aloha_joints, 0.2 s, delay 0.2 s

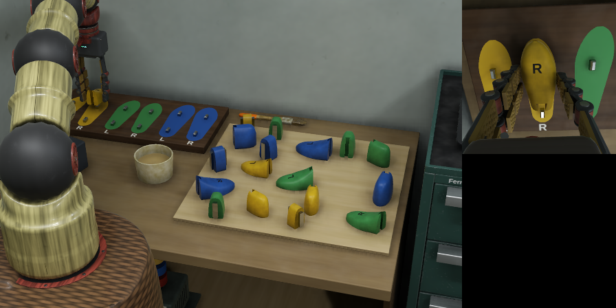R joints -20 68 8 37 0 66 21, 818 295 849, 0 1 -100, -1 -100 -1, 48. Torso joints 225. Base. Camera -886 -600 1822, 81 24 -53, 27 -96 -2
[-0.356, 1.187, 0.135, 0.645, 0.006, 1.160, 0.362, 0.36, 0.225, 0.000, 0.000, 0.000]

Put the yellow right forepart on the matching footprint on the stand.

[-0.357, 1.210, 0.143, 0.638, 0.004, 1.139, 0.363, 0.29, 0.225, 0.000, 0.000, 0.000]
